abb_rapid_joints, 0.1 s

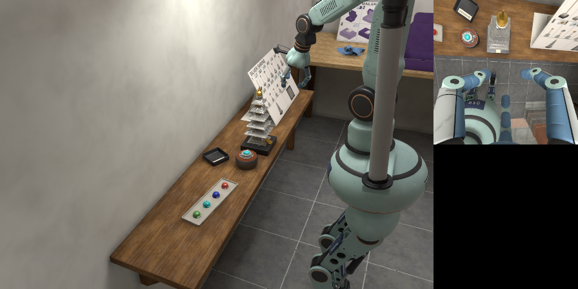R joints 27 -13 135 6 37 85, 307 -147 336, 26 -11 -96, -43 -90 -1, 60, tips 0 -38 147, 33 19 147, -33 19 147. Torso joints 309. Base. Camera -70 1236 961, 39 -74 -54, -90 -44 -5
MoveAbsJ [26.9,-13.2,135.1,5.5,37.4,85.3], vmax, fine, tool0;
g_MoveTo 59.9;
Set_thumb [0.0,-37.8,146.7];
Set_index [33.0,18.6,146.7];
Set_middle [-33.1,19.0,146.5];
Set_torso [308.7];
Set_base [0.0,0.0,0.0];

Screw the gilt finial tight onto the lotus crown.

Stop;
